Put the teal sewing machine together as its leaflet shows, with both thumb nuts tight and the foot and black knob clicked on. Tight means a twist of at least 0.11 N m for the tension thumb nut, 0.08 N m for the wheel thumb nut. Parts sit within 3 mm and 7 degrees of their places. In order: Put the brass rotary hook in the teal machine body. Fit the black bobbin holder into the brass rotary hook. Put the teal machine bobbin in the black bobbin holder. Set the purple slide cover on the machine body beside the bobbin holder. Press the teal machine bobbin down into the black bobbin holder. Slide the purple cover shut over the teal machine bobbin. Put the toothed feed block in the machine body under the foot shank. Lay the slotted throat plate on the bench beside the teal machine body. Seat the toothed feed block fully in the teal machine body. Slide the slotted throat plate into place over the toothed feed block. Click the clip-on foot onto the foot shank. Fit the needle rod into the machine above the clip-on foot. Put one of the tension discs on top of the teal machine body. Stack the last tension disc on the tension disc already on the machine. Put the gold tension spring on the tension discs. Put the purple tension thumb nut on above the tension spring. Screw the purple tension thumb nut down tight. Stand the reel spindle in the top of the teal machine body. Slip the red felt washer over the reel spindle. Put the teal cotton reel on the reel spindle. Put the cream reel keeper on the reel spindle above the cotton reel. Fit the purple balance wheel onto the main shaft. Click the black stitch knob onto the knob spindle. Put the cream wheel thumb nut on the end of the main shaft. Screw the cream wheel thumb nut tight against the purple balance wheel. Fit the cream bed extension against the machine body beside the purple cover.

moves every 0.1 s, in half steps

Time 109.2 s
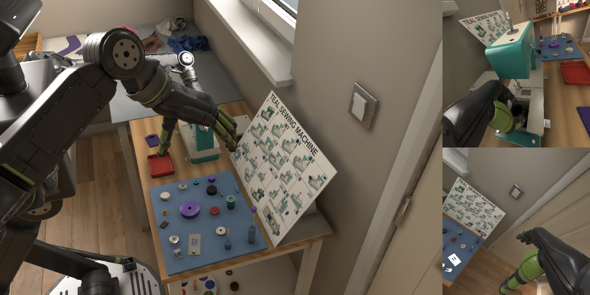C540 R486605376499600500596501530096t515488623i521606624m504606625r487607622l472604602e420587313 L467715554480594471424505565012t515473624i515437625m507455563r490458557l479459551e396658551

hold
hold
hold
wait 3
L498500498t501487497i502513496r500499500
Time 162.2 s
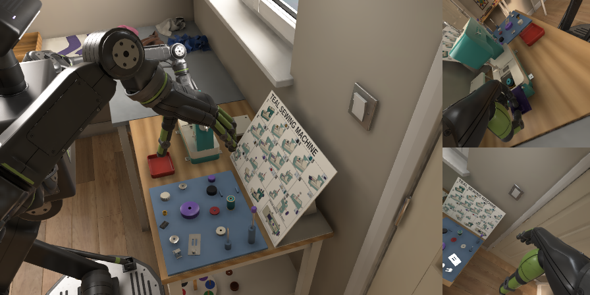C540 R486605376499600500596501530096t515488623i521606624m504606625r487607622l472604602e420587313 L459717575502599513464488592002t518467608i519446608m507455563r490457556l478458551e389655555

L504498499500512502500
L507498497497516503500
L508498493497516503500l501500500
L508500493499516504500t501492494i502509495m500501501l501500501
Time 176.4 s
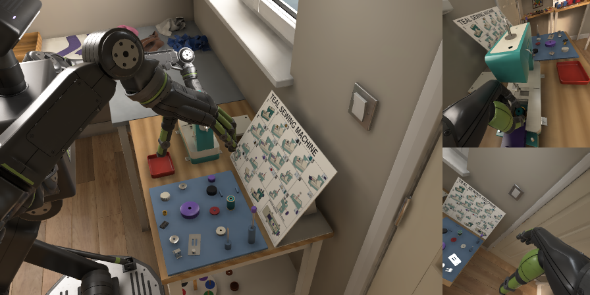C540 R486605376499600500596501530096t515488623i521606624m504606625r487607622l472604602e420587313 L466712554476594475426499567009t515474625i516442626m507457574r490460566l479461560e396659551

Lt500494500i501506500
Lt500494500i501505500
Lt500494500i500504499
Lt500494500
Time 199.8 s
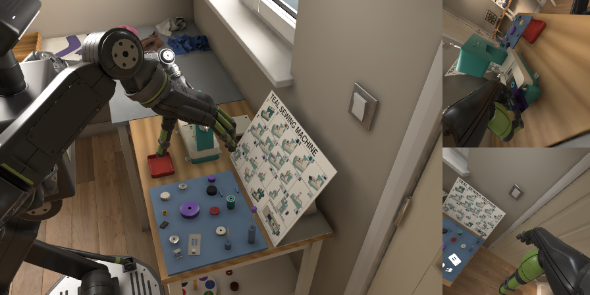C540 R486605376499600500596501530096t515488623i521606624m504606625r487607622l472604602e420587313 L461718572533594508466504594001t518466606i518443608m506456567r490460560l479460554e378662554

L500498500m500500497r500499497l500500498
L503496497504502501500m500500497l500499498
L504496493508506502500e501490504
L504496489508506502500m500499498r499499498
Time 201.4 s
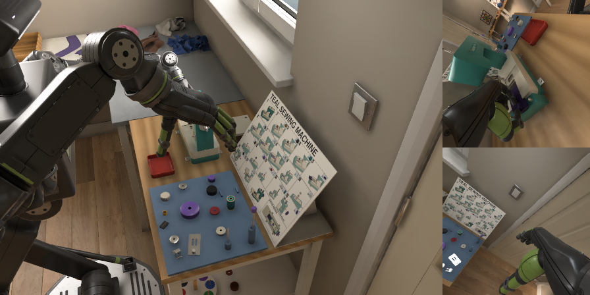C540 R486604376499600500596501530096t515488623i521606624m504606625r487607622l472604602e420587313 L464718564532594511469500595002t518466606i518443608m506455563r490457556l478458551e377662555

L503498488
L503498488
L503498488
L503498488
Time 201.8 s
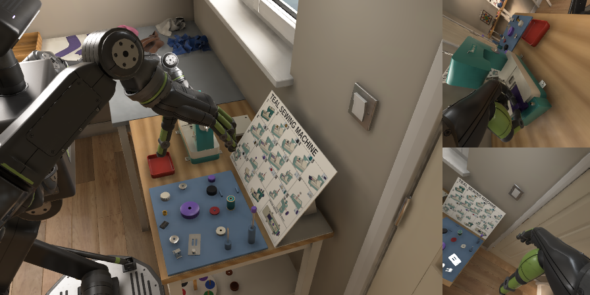C540 R486604376499600500596501530096t515488623i521606624m504606625r487607622l472604602e420587313 L465718562532594511469500595002t518466606i518443608m506455563r490457556l478458551e377662555

L503498488
L503498488
L503498488
L503498488
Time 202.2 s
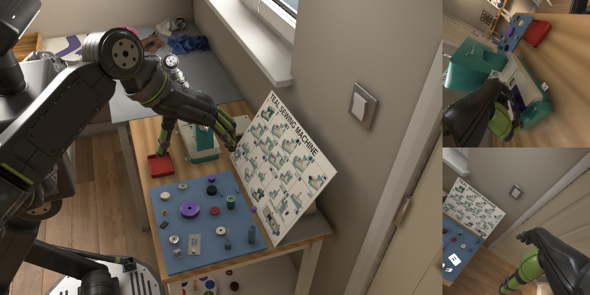C540 R486604376499600500596501530096t515488623i521606624m504606625r487607622l472604602e420587313 L466718560532594511469500595002t518466606i518443608m506455563r490457556l478458551e377663554

L502498490
L500498492
Lt500495498i501507497
L498498500t501493496i502507496
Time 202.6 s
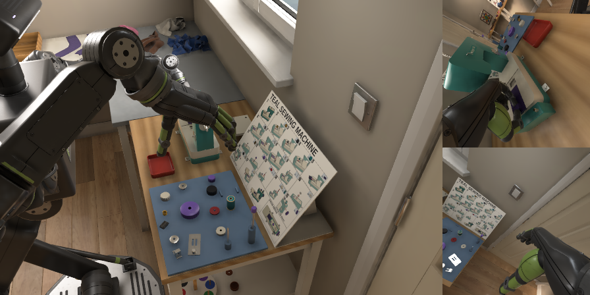C540 R486604376499600500596501530096t515488623i521606624m504606625r487607622l472604602e420587313 L466718559532594511469500595002t517466606i518443608m506455563r490457556l478458551e377663554

Li502508496
hold
L498498498
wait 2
Lt500494498i500506497
Lt500498499i500502499
Lt500501500i500499500
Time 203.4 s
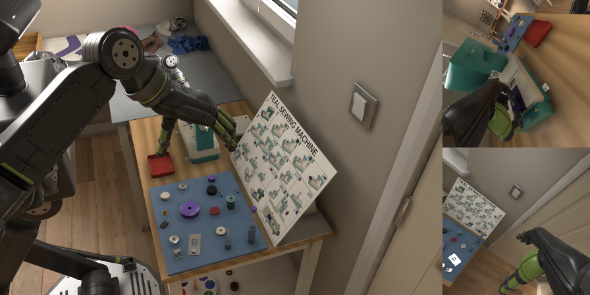C540 R486604376499600500596501530096t515488623i521606624m504606625r487607622l472604602e420587313 L466718559532594511469500595002t518466606i519443608m506455563r490457556l478458551e377663554

Lt500504500i500497500
Lt500506500i500495500
Lt500506501i499492500m500501505r500502504l501502502
Lt500503500i499492500m500500506l500501503
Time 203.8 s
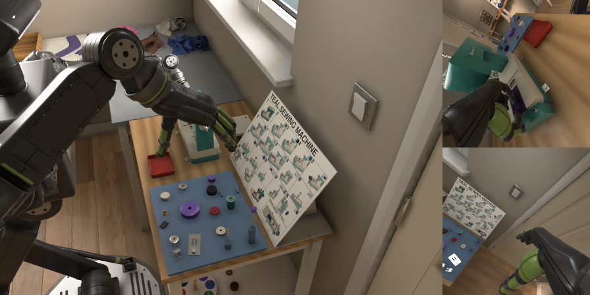C540 R486605376499600500596501530096t515488623i521606624m504606625r487607622l472604602e420587313 L466718559532594510469500595009t518472607i519439608m506456564r490457556l478459551e377663554

Lt500499500i498493500m500500506r500502507l501502506
L498496500m500500506r500500504l500501505
L498482502i499500500m500501505r500500503l500501502
L494466501500498500500i500503500r500500502l500500502
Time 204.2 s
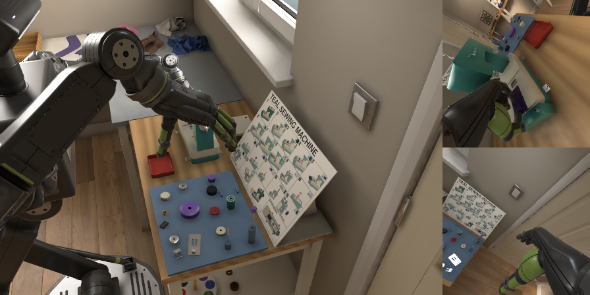C540 R486605376499600500596501530096t515488623i521606624m504606625r487607622l472604602e420587313 L466715559532594511469500595011t518471607i517433608m506457573r490459563l478461557e377662555

L467456493m500500502r500500502
L436456484r500500502
L419460476r500500502l500500501
L416466472
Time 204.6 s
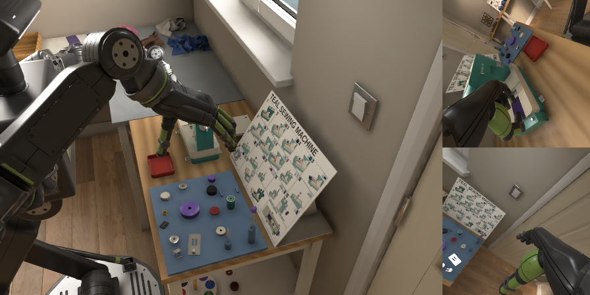C540 R485604376499600500596501530096t515488623i521606624m504606625r487607622l472604602e420587313 L452707555532594511468500595010t518471607i518435608m506457574r490459565l478461559e363654558

L428474472r500501501l501500501
L443482478
L468490487
hold
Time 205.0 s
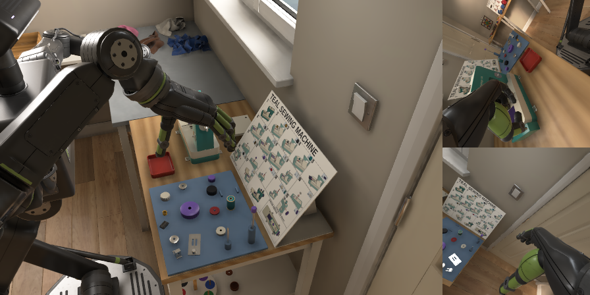C540 R485604376499600500596500530096t515488623i521606624m504606625r487607622l472604602e420587313 L442704552532594511468500595010t518471607i518435608m506457574r490460566l479461559e351640560

hold
hold
hold
hold
B500497500
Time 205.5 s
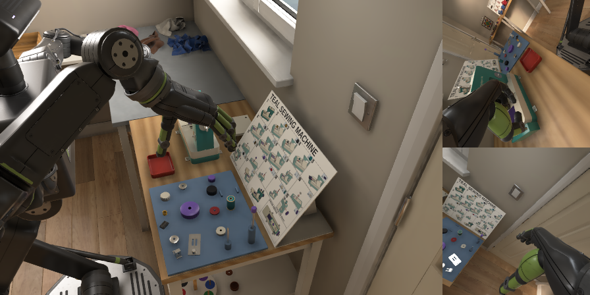C540 R485604376499600500596501530096t515488623i521606624m504606625r487607622l472604602e420587313 L442704552532594511468500595010t518471607i518435608m506457574r490460566l479461559e351640560

B500488500
B500475500
B500463500
B499452500
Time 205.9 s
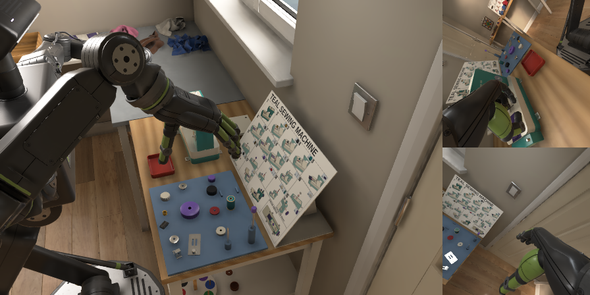C540 R488604368500600500596501530096t515488623i521606624m504606625r487607622l472604602e423588304 L445704543532594510468501595010t518471607i518435608m506457574r490460566l479461559e354640551

B499446500
B499443500
B500444500
B500447500
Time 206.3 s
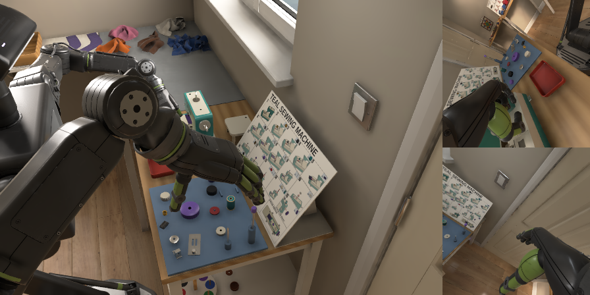C540 R495605343499600500596500530096t515488623i521606624m504606625r487607622l472604602e430587281 L452704519532594511468500595010t518471607i518435608m506457574r490460566l479461559e361640528

B500454500
B500464500
B500476500
B500489500
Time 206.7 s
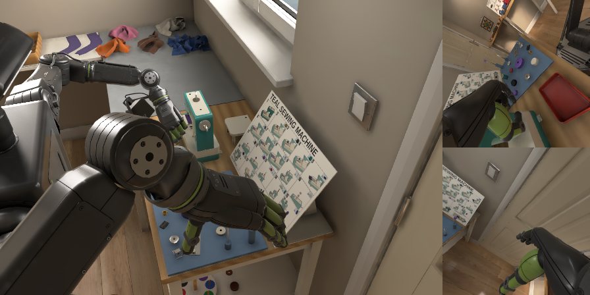C540 R501605327499600501596501530096t515488623i521606624m504606625r487607622l472604602e435587265 L457703504532594511468500595010t518471607i518435608m506457574r490460566l479461559e366641512

hold
hold
hold
hold
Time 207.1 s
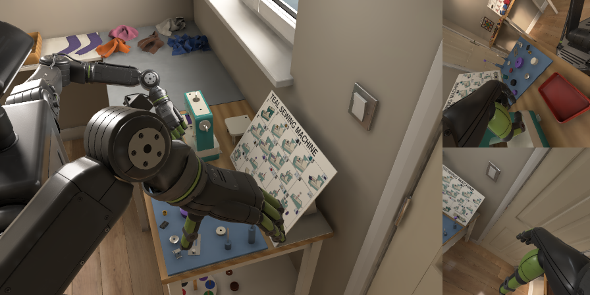C540 R500604329500600500595501530096t515488623i521606624m504606625r487607622l472604602e435587265 L457704504532594510468500595010t518471607i518435608m506457574r490460566l479461559e366641512

hold
hold
hold
hold
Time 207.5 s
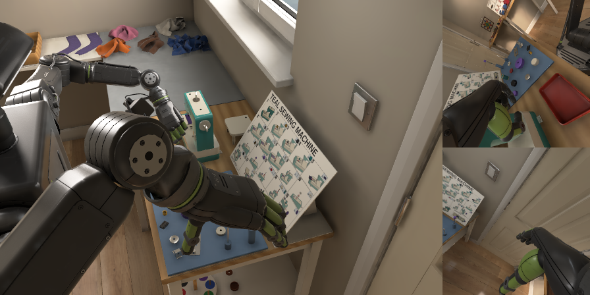C540 R501605327499600500596501530096t515488623i521606624m504606625r487607622l472604602e435587265 L457704503532594511468500595010t518471607i518435608m506457574r490460566l479461559e366640512

L498500489495494503500t500502500i500498500
L500500471492488509500
L499502449487482514500
L499504430483476515500
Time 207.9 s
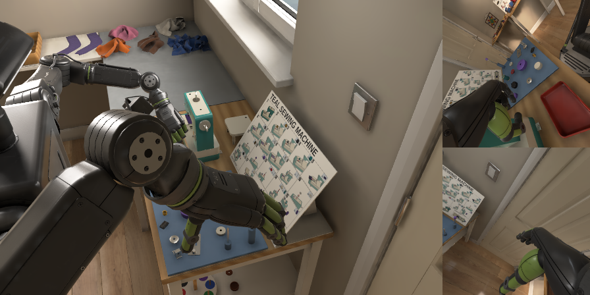C540 R500604328499600500596501530096t515488623i521606624m504606625r487607622l472604602e435587265 L457704497526596507460504592012t518472607i518433608m506456574r490460566l479461559e366641512

L497506420482472517500
L496506413482472517500
L495506407480474516500
L495508407480474516500
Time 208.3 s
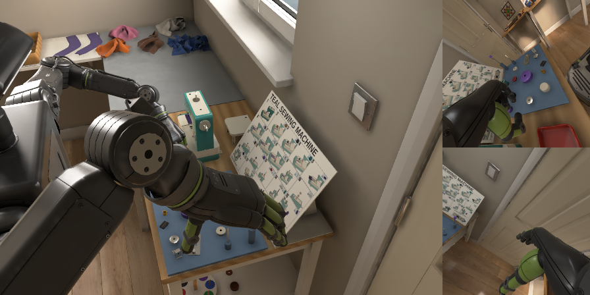C540 R500604327499600500596501530096t515488623i521606624m504606625r487607622l472604602e435587265 L456706478513599498442509581013t518473607i518433608m506456574r490460566l479461559e366643512

L496510405480472516500
L496510405480472518500
L495510407480472518500
L495514407480472516500
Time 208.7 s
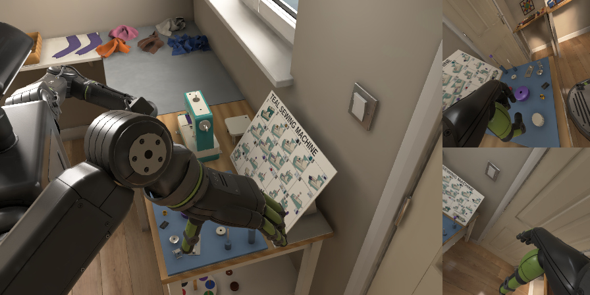C540 R500604327499600500596501530096t515488623i521606624m504606625r487607622l472604602e435587265 L454709457501599485425511565013t518473607i518433608m506456574r490460566l479461559e369651510

L495520409480472516500
L494524415480472516500
L494532425480474516500
L495540436480476516500
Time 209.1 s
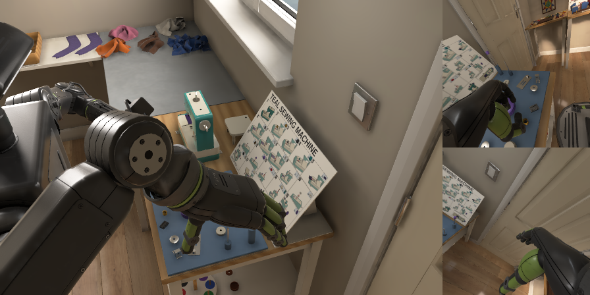C540 R500604327499600500596501530096t515488623i521606624m504606625r487607622l472604602e435587265 L453714438494595470412510547013t518473607i518433608m506456574r490460566l479461559e372664505

L497544456487482512500
L498542479492488507500
L497526493
hold
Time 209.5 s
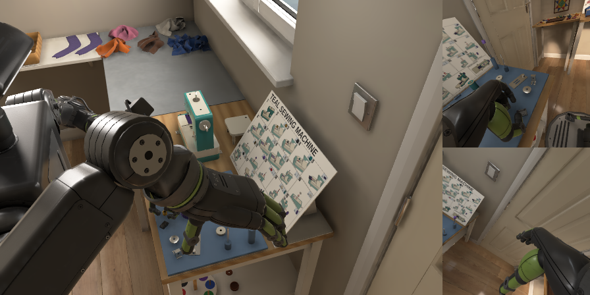C540 R500605327499600500596501530096t515488623i521606624m504606625r487607622l472604602e435587265 L453722431491592462408507538013t518473607i518433608m506456574r490460566l479461559e371672500

L500500500
hold
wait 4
L500498502
L499498504
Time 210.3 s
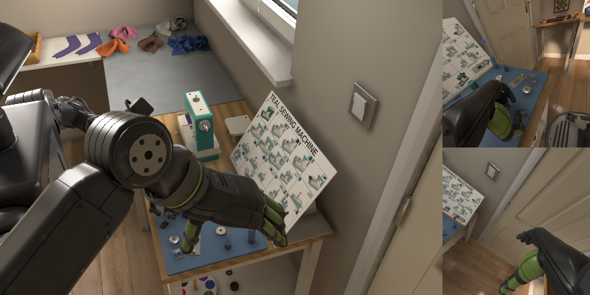C540 R500604327499600500596501530096t515488623i521606624m504606625r487607622l472604602e435587265 L453722431491592462408507538013t518473607i518433608m506456574r490460566l479461559e371672500

hold
hold
L500500500
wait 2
L497508493
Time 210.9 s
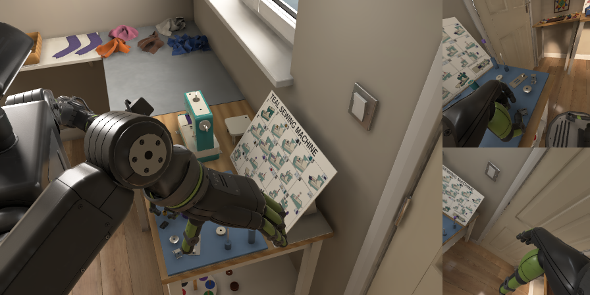C540 R500604327499600500596501530096t515488623i521606624m504606625r487607622l472604602e435587265 L453722432491592462408507538013t518473607i518433608m506456574r490460566l479461559e371671500

L495518485500502500500
L493526484
L494530490
L497526495
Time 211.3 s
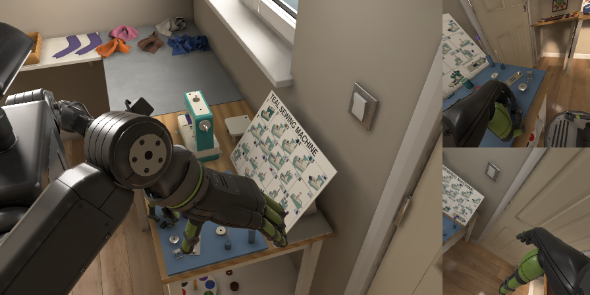C540 R500605327499600500596501530096t515488623i521606624m504606625r487607622l472604602e435587265 L452727429491592462408507539013t518473607i518433608m506456574r490460566l479461559e371675498

L498518500
hold
L500502500
Lt499495500i500505500
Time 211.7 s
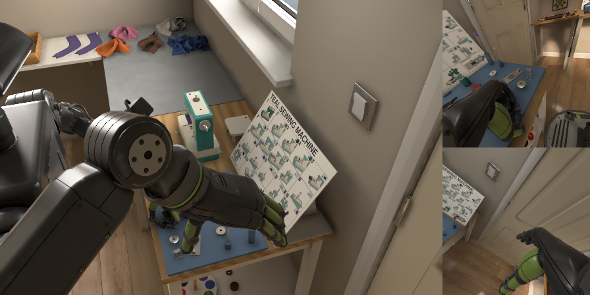C540 R500604327499600500596500530096t515488623i521606624m504606625r487607622l472604602e435587265 L452730429491592462408507539013t518473606i518433608m506456574r490460566l479461559e371676497

hold
Li500505500
Lt500498500i501505500
Li501505500
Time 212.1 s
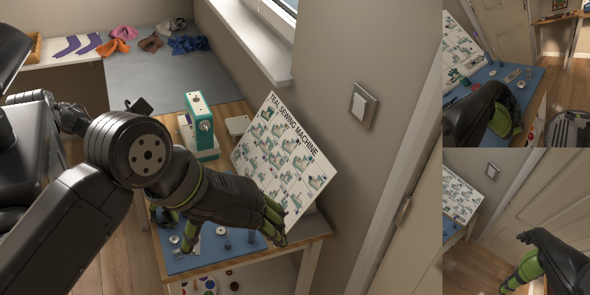C540 R500604327499600500596500530096t515488623i521606624m504606625r487607622l472604602e435587265 L452730429491592462408507539005t518468606i518439608m506456574r490460566l479461559e371676497

Lt500499500i501505500
Lt500501500i500501499
Lt500498499i500503498m500500499r500500499l500500499
Lt500496498i500505497m500500497r500500497l500500497
Lt500495498i501505497
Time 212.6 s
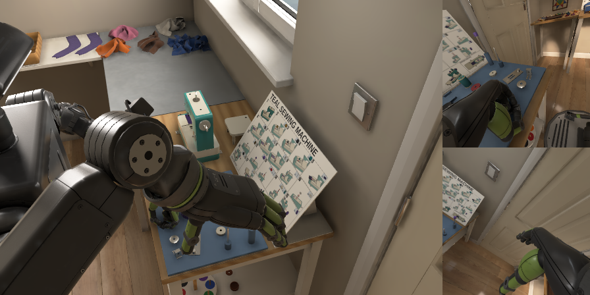C540 R500605327499600500596501530096t515488623i521606624m504606625r487607622l472604602e435587265 L452730429491592462408507539005t518468606i518440608m506456574r490460565l479461559e371676497

Lt500496498i501506497m500500497r500500497
Lm500500497r500500497l501500498
Lm500500497l501499498
Lm500500497r500500497l501499498
Lm500500497r500500497l500500498
L500496502
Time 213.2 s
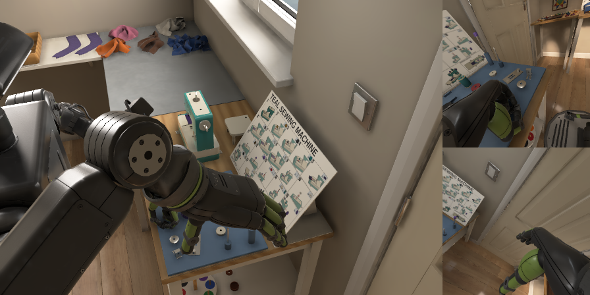C540 R500604327499600500596500530096t515488623i521606624m504606625r487607622l472604602e435587265 L452730429491592462408507539004t518468606i518440608m507456568r490460560l479460554e371676497

L502478502m500500497r500499497l500500498
L503460507498496500500t500497498i501505497m500500497
L506454522498482498500t500499499i501503498m500499498
L505456534497470497500t500500499m500499500r499498500l500499500
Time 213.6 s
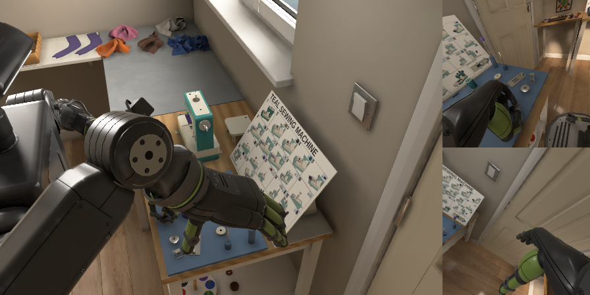C540 R501605327499600500596501530096t515488623i521606624m504606625r487607622l472604602e435587265 L452724431494592461406508534004t518468606i518440608m507456564r491459557l479460552e369673499

L505462544497466497500m500500502r499499501
L506468550497464497500i500502499l500500501
L505474554495464497500t499498499i500503499r500500502
L504478556495462495500t499497499i500504499r500500501
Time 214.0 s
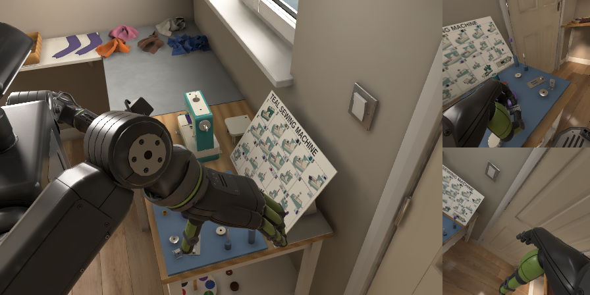C540 R500604327499600500596501530096t515488623i521606624m504606625r487607622l472604602e435587265 L454716441507590458401510507005t518468606i518440608m507456566r490459558l478459553e361666501

L504480558497462495500r500499500
L501482560497464497500t500496498i501505498m500499499r500499498l500499499
L500484559497464497500t500495497i501506497m500499498
L500486559497464497500r500499498l500499498
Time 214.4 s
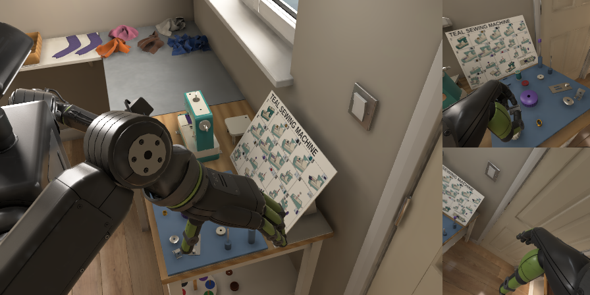C540 R500604327499600500596501530096t515488623i521606624m504606625r487607622l472604602e435587265 L455712454521589459403513479005t518468606i518440608m507455565r490458558l478459552e351664498

L499488561497464497500i501507497m500500498
L497490563497462497500
L495492562497462497500r500500499
L495492562497462497500
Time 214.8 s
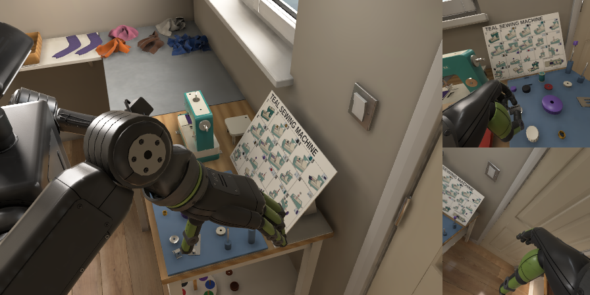C540 R500604327499600500596500530096t515488623i521606624m504606625r487607622l472604602e435587265 L455710468534587464413514452005t518468606i518440609m507455563r490457556l478458551e343667491

L495492562497462497500
L495494560497464497500
L495496560497464497500
L493496562497462497500i501506497
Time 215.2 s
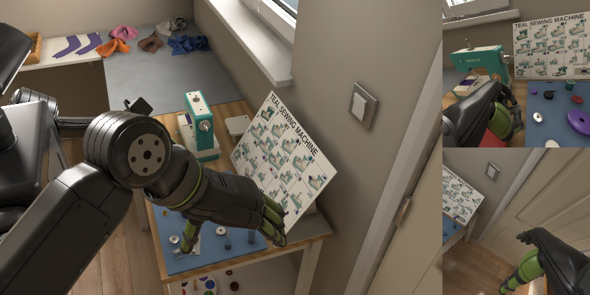C540 R500604327499600500596500530096t515488623i521606624m504606625r487607622l472604602e435587265 L454709482545585472430514430005t518468606i518440609m507455563r490457556l478458551e339674482

L491496561497462497500t500496498
L491496559497464497500t500497498i501505497
L493498560497464497500t500498498m500500501r500500501
L493498560497462497500i501504498l501500501
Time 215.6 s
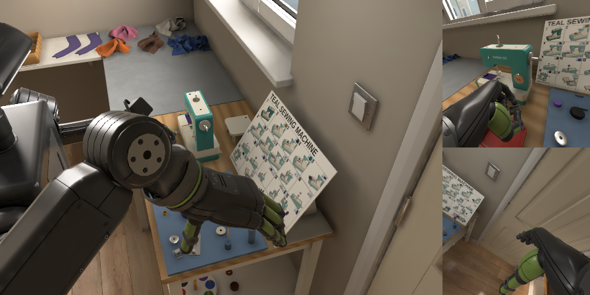C540 R500604327499600500596500530096t515488623i521606624m504606625r487607622l472604602e435587265 L453708494552583481449513415005t518468607i518440609m507455563r490457556l478458551e340682473

L492500558497462497500m500500502r500501502l501501502
L492502558498464498500m500500502
L492502558498464498500
L494502558497462497500m500501502r500500501l500500501e535530481
